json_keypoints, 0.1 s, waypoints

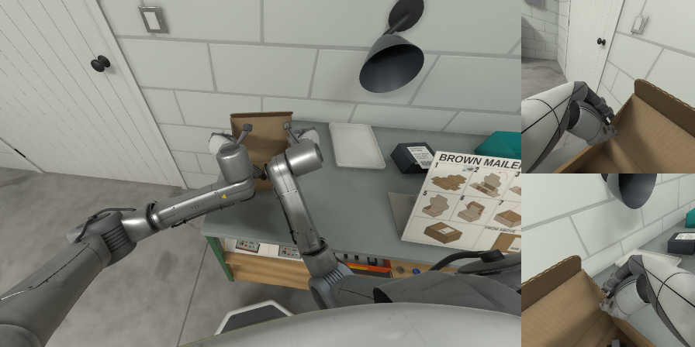R 642 -250 957, 74 26 -61, 34 -94 1, 3, tips 17 42 134, 26 64 137, 6 58 135, -11 46 60. L 672 -48 955, 63 -47 -62, -60 -80 0, 5, tips 17 -41 134, 26 -65 137, 7 -59 136, -11 -46 60. Base. Head -13 51. Camera 129 -18 1442, 61 -14 -78, -23 -97 0
{"right": {"points": [553.1, -281.2, 1030.5, 638.4, -238.8, 956.6, 646.3, -260.7, 956.8], "thumb": [17.1, 41.5, 133.7], "index": [25.8, 63.7, 137.4], "middle": [6.4, 58.4, 135.1], "ring": [-10.9, 46.2, 60.2]}, "left": {"points": [596.7, 8.7, 1029.6, 664.7, -57.8, 955.4, 679.6, -37.9, 955.5], "thumb": [16.9, -41.0, 134.4], "index": [25.7, -65.0, 137.3], "middle": [7.0, -59.2, 135.8], "ring": [-11.0, -46.5, 59.9]}, "base": [0.0, 0.0, 0.000], "head": [-0.228, 0.890]}

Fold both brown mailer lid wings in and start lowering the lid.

{"right": {"points": [556.9, -278.7, 1028.9, 641.1, -234.7, 955.0, 648.5, -253.3, 955.1], "thumb": [16.8, 55.6, 128.4], "index": [23.6, 49.0, 131.9], "middle": [6.4, 52.8, 132.7], "ring": [-10.8, 44.9, 61.7]}, "left": {"points": [598.8, 4.8, 1027.7, 665.6, -62.7, 953.7, 678.2, -47.2, 953.7], "thumb": [19.0, -58.2, 128.3], "index": [23.8, -50.0, 132.9], "middle": [6.2, -49.6, 131.2], "ring": [-11.0, -46.3, 60.2]}, "base": [-0.1, 0.1, 0.000], "head": [-0.218, 0.888]}
